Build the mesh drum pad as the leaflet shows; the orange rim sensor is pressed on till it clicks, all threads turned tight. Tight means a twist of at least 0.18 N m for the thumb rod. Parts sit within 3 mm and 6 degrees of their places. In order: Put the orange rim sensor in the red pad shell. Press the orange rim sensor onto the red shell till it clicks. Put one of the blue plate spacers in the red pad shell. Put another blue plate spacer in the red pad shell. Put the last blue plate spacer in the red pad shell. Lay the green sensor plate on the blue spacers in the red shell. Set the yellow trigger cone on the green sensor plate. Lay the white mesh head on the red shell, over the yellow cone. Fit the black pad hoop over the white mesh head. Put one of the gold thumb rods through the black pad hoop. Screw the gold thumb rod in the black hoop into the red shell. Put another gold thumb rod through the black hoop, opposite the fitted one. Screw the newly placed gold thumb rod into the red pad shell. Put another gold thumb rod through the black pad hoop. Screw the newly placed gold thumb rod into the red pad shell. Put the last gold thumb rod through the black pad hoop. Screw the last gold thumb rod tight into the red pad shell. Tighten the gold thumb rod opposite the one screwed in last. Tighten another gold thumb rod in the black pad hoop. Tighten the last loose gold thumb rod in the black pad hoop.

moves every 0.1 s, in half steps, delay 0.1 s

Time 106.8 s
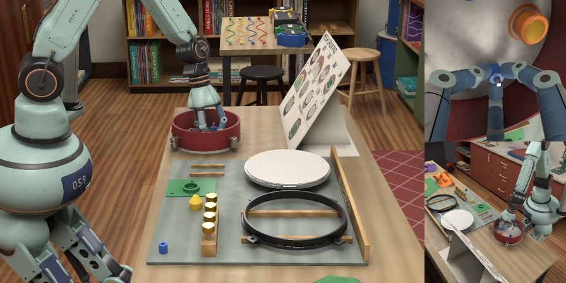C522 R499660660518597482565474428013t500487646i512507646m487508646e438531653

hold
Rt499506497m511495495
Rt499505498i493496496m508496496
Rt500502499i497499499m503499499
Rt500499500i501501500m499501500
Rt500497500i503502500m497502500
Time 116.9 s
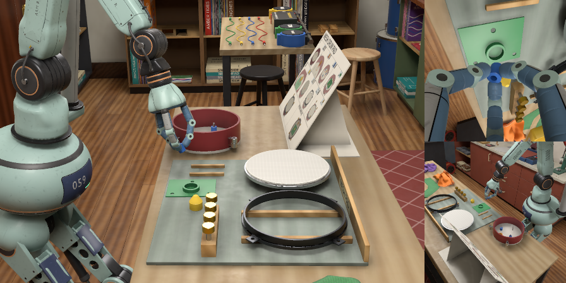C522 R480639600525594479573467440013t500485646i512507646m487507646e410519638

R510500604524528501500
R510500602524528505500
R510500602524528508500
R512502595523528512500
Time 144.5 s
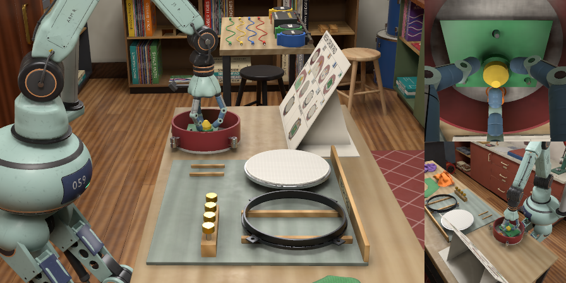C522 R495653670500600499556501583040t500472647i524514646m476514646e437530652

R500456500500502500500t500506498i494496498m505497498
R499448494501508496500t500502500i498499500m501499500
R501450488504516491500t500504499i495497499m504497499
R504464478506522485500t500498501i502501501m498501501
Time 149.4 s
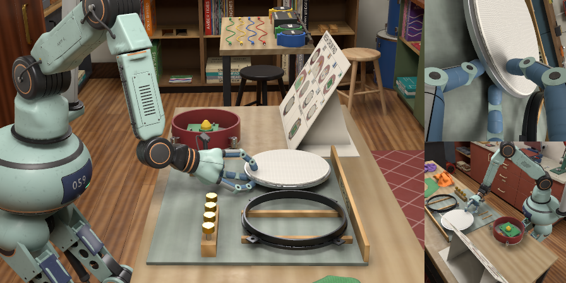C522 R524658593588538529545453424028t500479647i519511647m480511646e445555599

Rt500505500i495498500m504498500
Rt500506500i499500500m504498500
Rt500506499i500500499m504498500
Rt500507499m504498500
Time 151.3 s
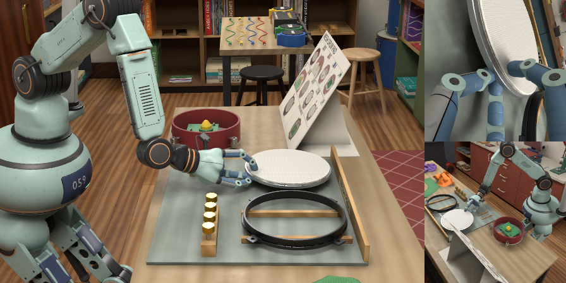C522 R524658593588537529545453424006t500495646i518513646m495504646e445556599

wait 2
R500500500499498502500
R500496500500498500500
R500486500
R500476500502500497500
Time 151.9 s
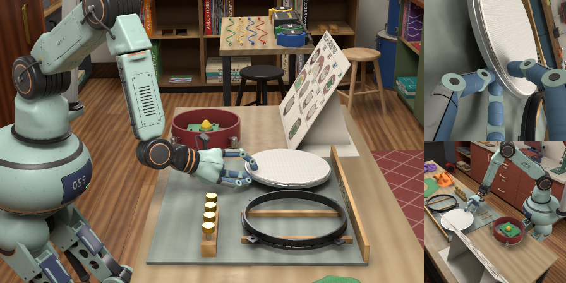C522 R524658593588536530545453424006t500495646i518513646m495504646e445556599

R500466500504500491500
R500460500506500482500t500522485
R501456498507500473500m525484478
R501454498510500470500
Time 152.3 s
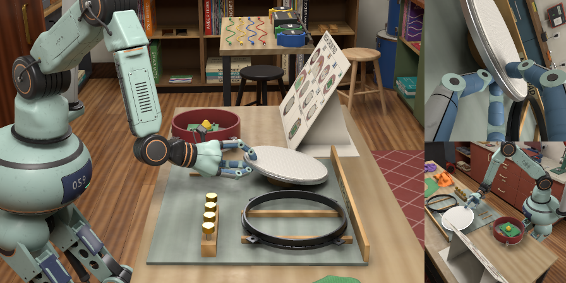C522 R524649593591526531540451422003t500496646i515512646m496504645e444554599

R500450500511500468500i475483482
R500452500509500472500
R500462500507500478500
R500474500505500486500
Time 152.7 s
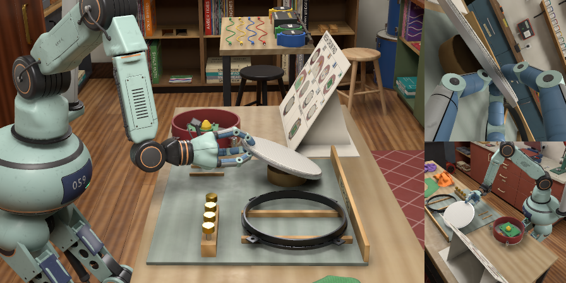C522 R524639593595505532530450419000t500496645i511509644m496504645e444556597

hold
R500496500
hold
hold
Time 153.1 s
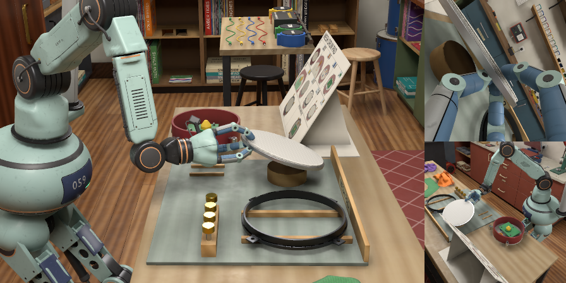C522 R524636593595500532528450418000t500496645i511509644m495504645e444556597

R495490511498492503500
R487476525495482506500
R474468548493476510500
R465466568493470512500
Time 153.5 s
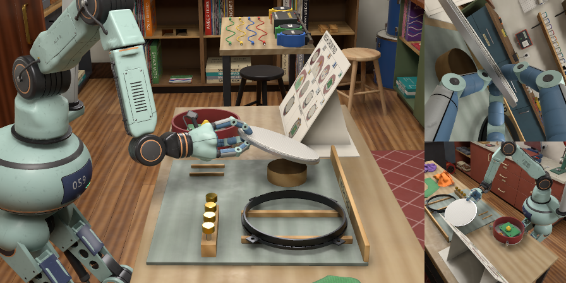C522 R521633597592505540537449422000t500496645i511509644m495504645e442553598

R458466581495466511500
R454470586495466506500i479486484
R456476587499466504500
R456478590500466503500
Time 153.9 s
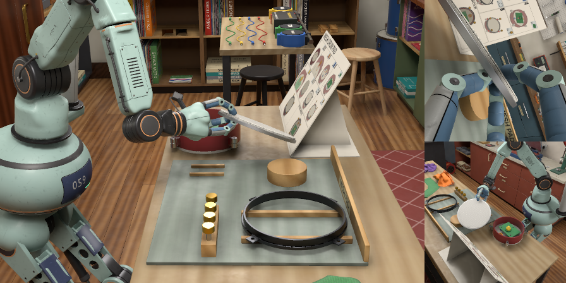C522 R512627614579513560557449435000t500496646i511509644m496504645e436543605

R455480591502466501500
R452484592503466500500
R452488592505464496500
R456492590509464494500
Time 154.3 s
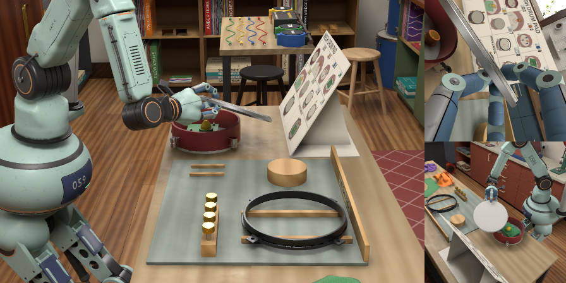C522 R501623634563513577571450451000t500496645i511509644m496504645e435538612

R458502588512464491500
R462512579512466491500
R473518554513474492500
R486522529510482493500
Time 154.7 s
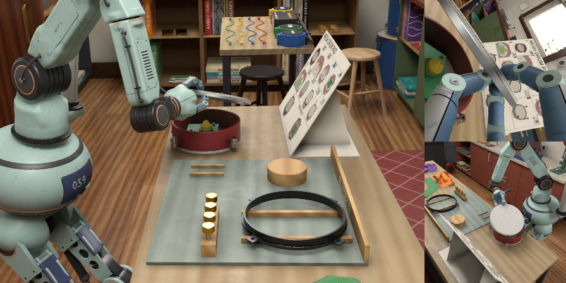C522 R491624652542504591579449466000t500496645i511509644m496504645e439540614

R493516512505490496500
hold
hold
hold
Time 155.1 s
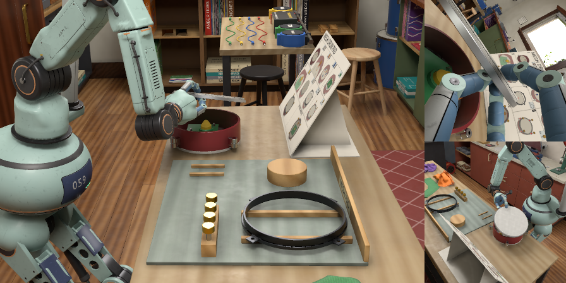C522 R490626654537500593580449469000t500496645i511509644m496504645e444545612

R501508498503498500500t500520487i480487485m523485480
R502518497t500518489i483488488m521486483
R501526498t500516490i485489489m519487485
R500528500t500515491i486490491m518488487
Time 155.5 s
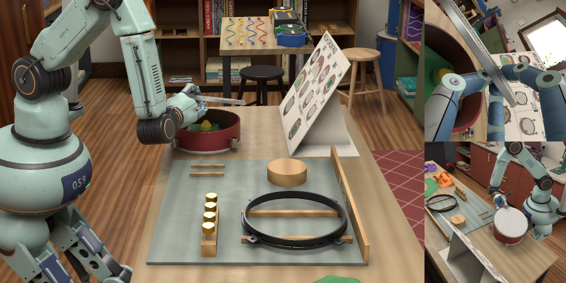C522 R490629654536499593580449469000t500496646i511509644m495504645e446547611

R500530500i487491492m517489488
R500530500t500514492i488491492m516489489
R498530499m515490489
R496528495t500513492i489492492
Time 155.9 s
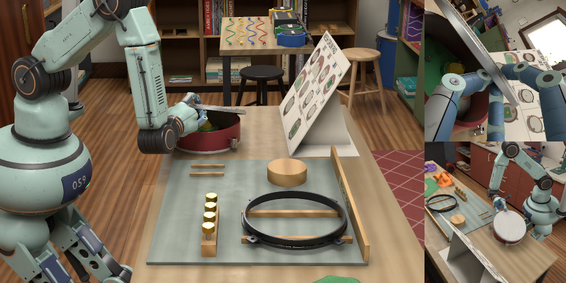C522 R490635654536499593580449469001t500496646i512509645m495504646e449552609

R496528492500500503500
R495526489t500513493i489492493
R497522490499500502500m514490490
R498516493
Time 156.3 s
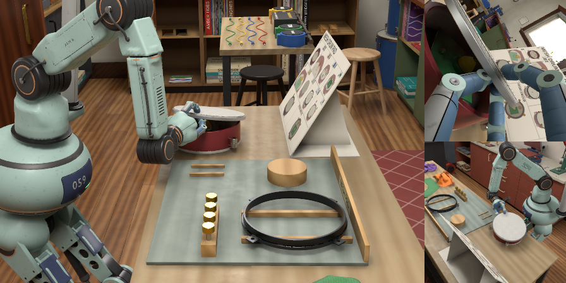C522 R489641652536499593581450468001t500495646i512509644m496505646e452557606

R497510498499500502500
hold
R500500500
hold
Ri489492494
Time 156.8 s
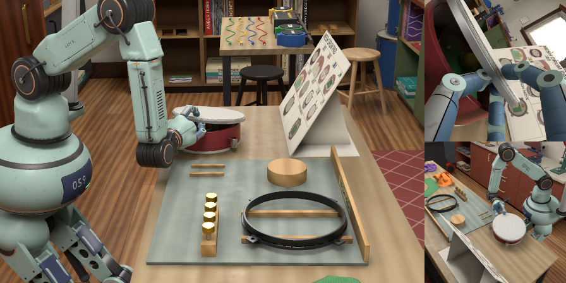C522 R489643652536499593581450469001t500495646i512509644m496505646e452559605

Rt500506496i493494497m507494494
Rt500492499i501499500m494501499
Rt500483500i507502502m486506501
Rt500483500i508503502m486507501
Rt500485501
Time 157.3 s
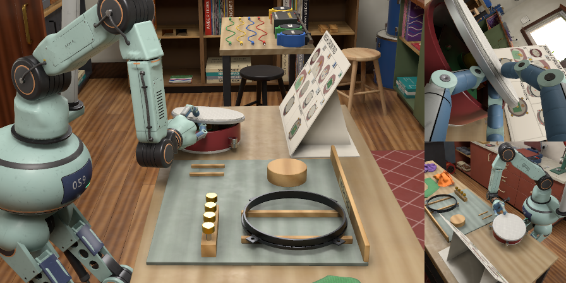C522 R489643652536500593581450469015t500485646i515509645m488507645e452559605

Ri503502501
Rt500498500
Rt500502500
Rt500504499i496498498m504498499
Rt500507498i491495496m508495497
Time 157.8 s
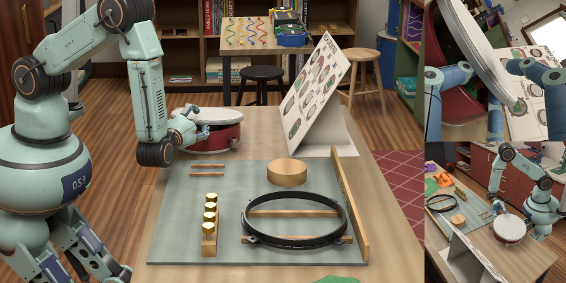C522 R489643652536500593581450469030t500476646i520512647m481511646e452559605

R498500499492500504500t500504499i494496498m506497498
R497498498482500507500i498499499m502499499
R494496495476500509500i502501501m498501501
R492496494472502511500
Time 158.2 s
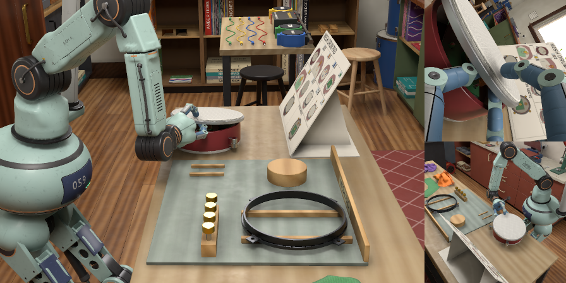C522 R489643651536509593583450473019t500480645i514508644m486508644e450555606

R492496494469502512500
R493498492468500514500
R492498487468498514500t500499500m499501500
R493500482468498514500i502501501
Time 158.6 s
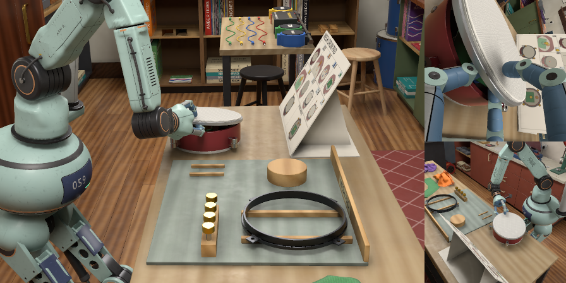C522 R487643650535533588587453483021t500480645i516509645m484509645e442543612

R493506482471500513500t500499501i500500501m500500501
R495510486475500511500i502501501m499501501
R496514492480500507500
R498516496486500505500i499499500m501500500
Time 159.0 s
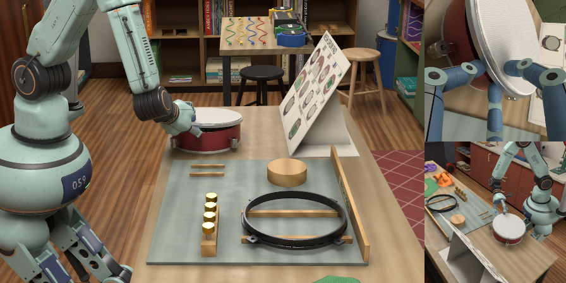C522 R486646646531553579590458493025t500479646i518510646m483509646e436535618

R498516496492500504500
R499514494
R498510493
R495506489
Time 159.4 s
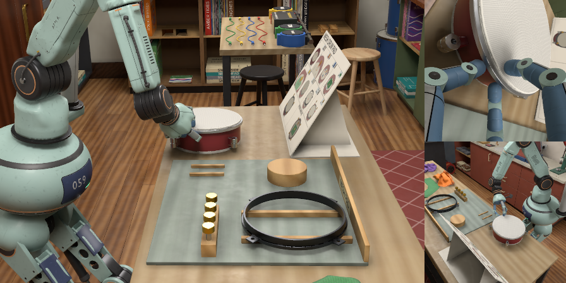C522 R485649645530558576591460495025t500479646i517510647m483509646e436535619

R495504489t500499500i502501500m499502500
R497502490t500498500i503502500m497503500
Rm497502500
R498500499
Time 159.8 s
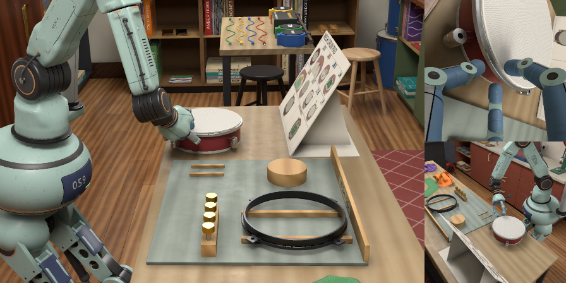C522 R484650643530558576591459495027t500478646i519510646m482511646e436536618

hold
hold
R495492489t500494500i506503500m494503500
R491480478t500482500i516509500m484509500
R491452476t500471500i525515500m475514500
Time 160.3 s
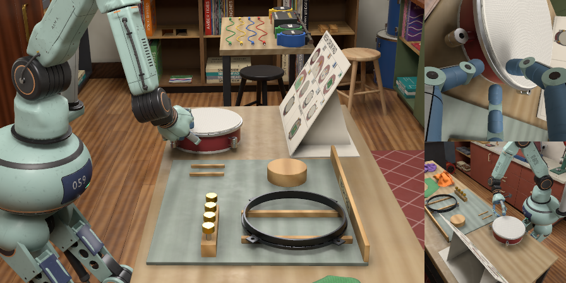C522 R484649642530558576591459495031t500476647i520512646m480512646e435535617

R491430478t500464500i532519500m468518500
R476432475491500508500t500462500i534520500m466520500
R456446465483500517500t500470500i530517499m471517499
R436462453479500522500i519511499
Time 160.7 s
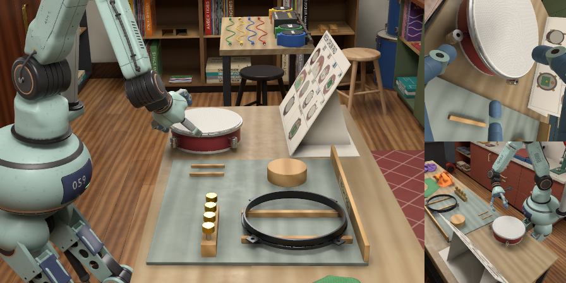C522 R480637637529561574592462496106t500437648i552530648m448530648e425528622

R421474442479500522500t500492499m491505499
R416482438480500520500
R412486438482500521500
R412488438482500521500t500499500
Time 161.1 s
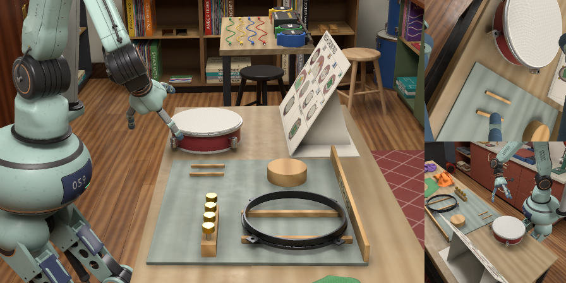C522 R464631625519575563597475500142t500419647i572541647m429541646e413521629

R412488438481500519500
R413490439481500519500
R412490438481498519500
R413490436483498517500
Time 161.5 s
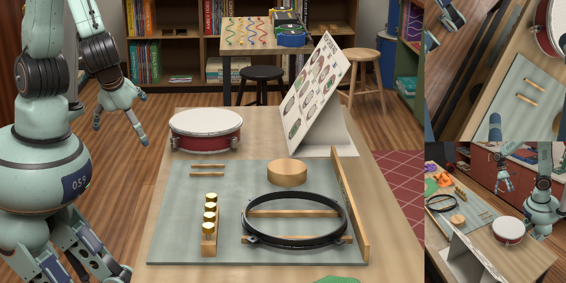C522 R445629611509585552599489501142t500418647i571541647m429541647e406518633

R410492436483500517500
R410492436483500517500
R412492438483500517500
R410494436481500519500
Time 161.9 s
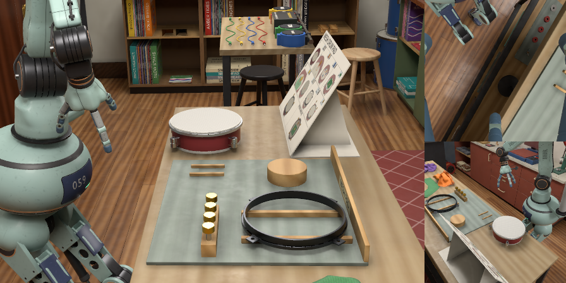C522 R426627597499591541600500502142t500418647i571541647m429541647e403517636

R411494435481500519500
R413494436483500517500
R410494436483500517500
R410496436483500517500
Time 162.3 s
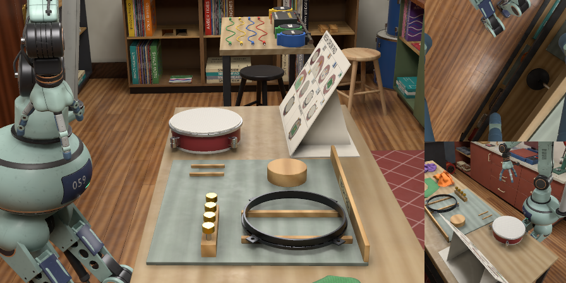C522 R407625583488595529599512500142t500418647i571541647m429541647e402517635

R412496438481500516500
R413494439481502516500
R410494436483502517500
R411496435483500517500
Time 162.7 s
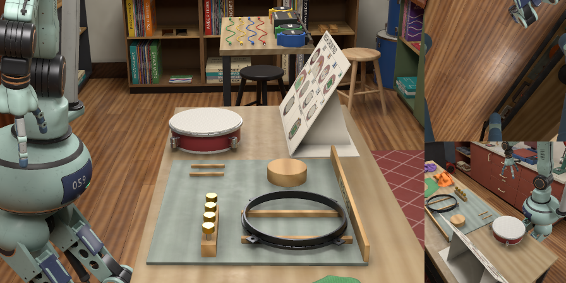C522 R387624569478596516597523496142t500418647i571541647m429541647e400518631

R411498435481500516500
R413496436479500515500
R412496438480500517500
R410496436480500517500
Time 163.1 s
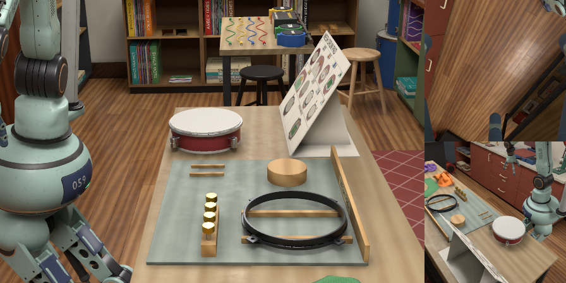C522 R368622554468595504594532491142t500418647i571541647m429541647e398519625

R412498438478500516500
R411498435477502518500
R413498439477502518500
R415500437474500518500
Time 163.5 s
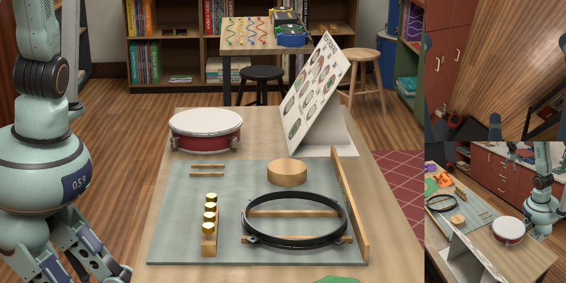C522 R349621540457590490590541484142t500418647i571541647m429541647e394521618

R417500441473500520500
R439500455475500517500
R466502475481500513500
R487502491
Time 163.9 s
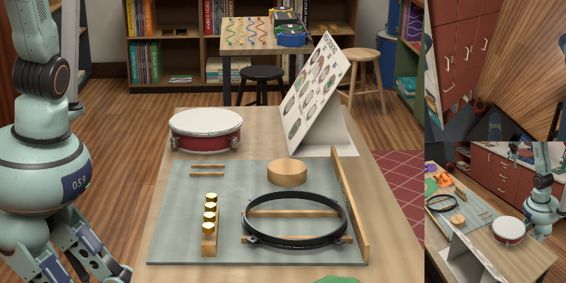C522 R332620528446581475584548475142t500418647i571541647m429541647e390523612

hold
hold
hold
hold
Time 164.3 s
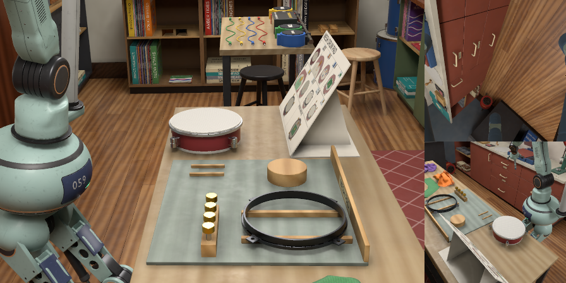C522 R330620526444578471582550473142t500418647i571541647m429541647e390523611

hold
B500499503
B499498508
B498497514
B497496520
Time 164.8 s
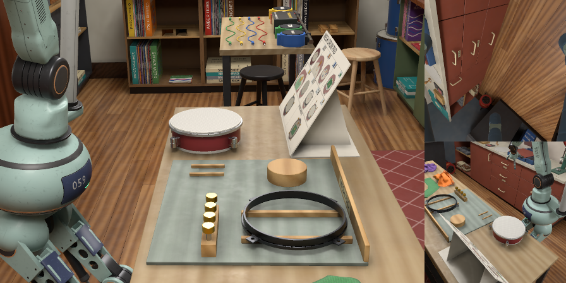C522 R332620525444578470583550474142t500418647i571541647m429541647e390523611

B497495526
B496494531
B495493537
B495492541
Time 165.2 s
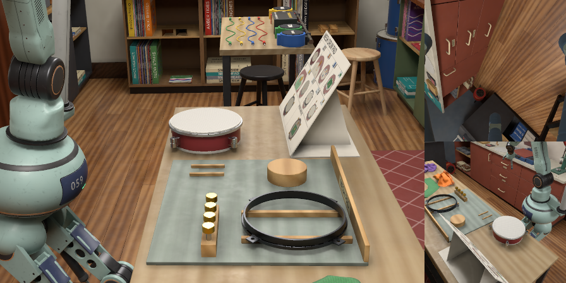C522 R340620519447578466585550481142t500418647i571541647m429541647e391523609

B495491547
B494489553
B493488556
B492488560
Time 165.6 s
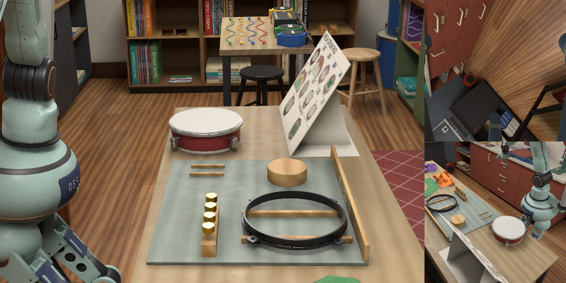C522 R355620509452577458586550494142t500418647i571541647m429541647e392523606

B492488564
R502500501 B492486568
B492485573
B491485576
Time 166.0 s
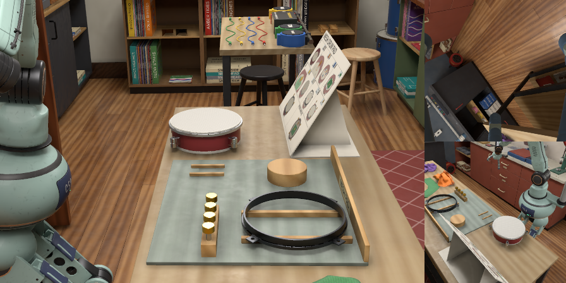C522 R378620500462577450586550511142t500418647i571541647m429541647e395523603

B491485577
B491484579
B491483582
B490483584
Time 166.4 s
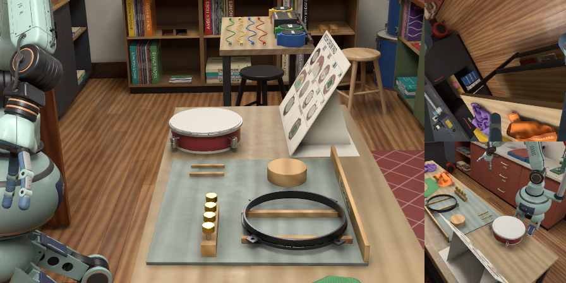C522 R407620496475577442581550531142t500418647i571541647m429541647e399523599

B490483583
B490483585
B490483586
B490482586
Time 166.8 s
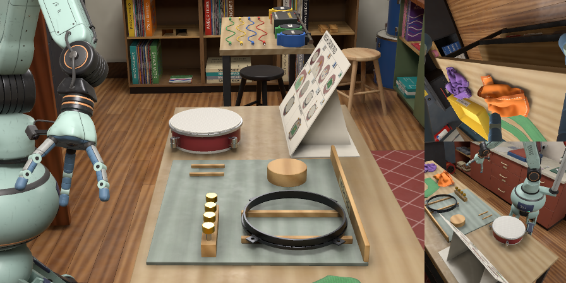C522 R438620498490578438570550551142t500418647i571541647m429541647e404523596

B490482587
B490483586
B491483583
B491483581
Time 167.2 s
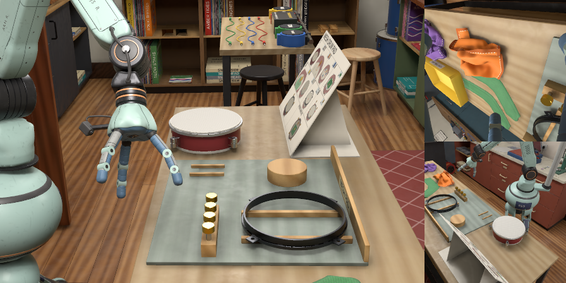C522 R468621508506578437555550567142t500418647i571541647m429541647e410523595

B491484580
B491485577
B491485576
B491485572
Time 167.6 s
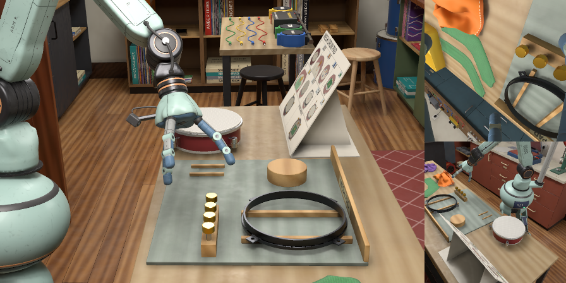C522 R492620525521578440537550578142t500418647i571541647m429541647e415523595

B492486568
B493487565
B493488561
B493489555
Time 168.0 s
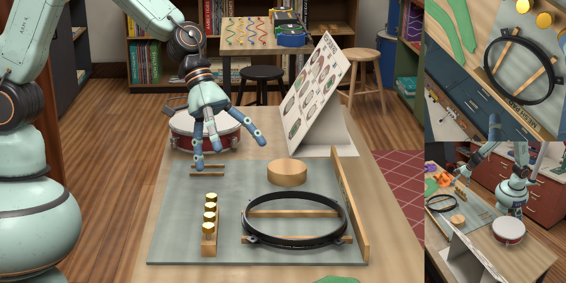C522 R510620543533578446521550584142t500418647i571541647m429541647e420523596

B494490551
B494491547
B495492541
B495493536
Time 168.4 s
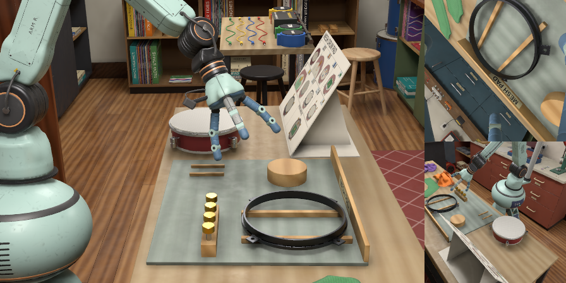C522 R520620559540578452508550586142t500418647i571541647m429541647e423523598

B496494531
B497495526
B498496519
B498497513
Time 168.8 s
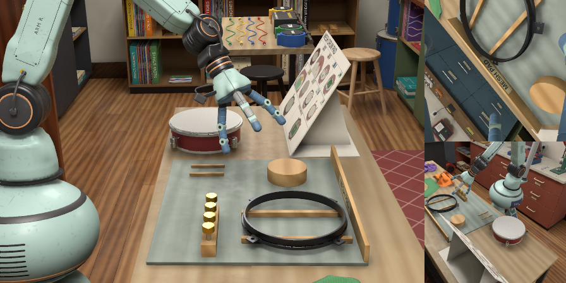C522 R524620569545578455500550587142t500418647i571541647m429541647e425523599

B499499508
hold
hold
hold
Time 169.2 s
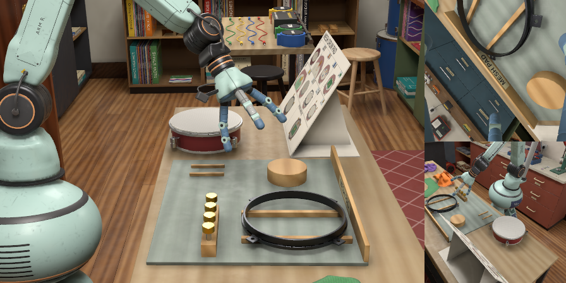C522 R525620571546578456498550587142t500418647i571541647m429541647e426523600

hold
hold
Rt500497498i502501498m498502498
Rt500488493i510506494m490506494
Rt500479486i519511487m481511487
